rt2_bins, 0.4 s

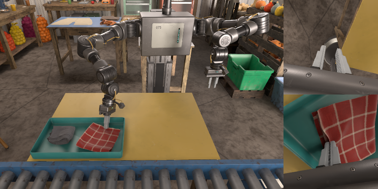R 639 -406 846, 40 -15 -90, 85 -32 43, 2. L 443 235 962, 0 0 -100, 0 -100 0, 25. Base. Camera 1445 -283 1572, -83 7 -55, 8 100 1

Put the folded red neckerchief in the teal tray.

0 127 127 126 128 128 128 253 128 128 128 128 128 128 196 128 128 128
